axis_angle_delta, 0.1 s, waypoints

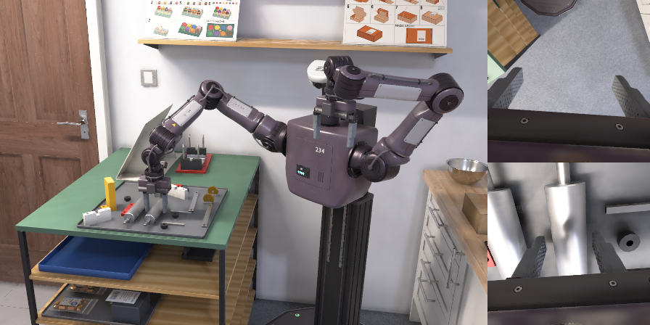R 498 -428 31, -1 0 -100, -60 80 0, 56. L 260 164 384, 0 0 -100, 0 100 0, 110. Base. Camera 1413 961 779, -66 -67 -33, -72 70 2

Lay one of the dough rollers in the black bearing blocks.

right position: 0.0 0.1 -0.6; rotation: 0.29 -0.74 0.60 0.8; gripper: 1.6
left position: -0.1 0.0 0.0; rotation: -0.53 -0.84 -0.07 0.1
base: 0.0 0.0 0.0
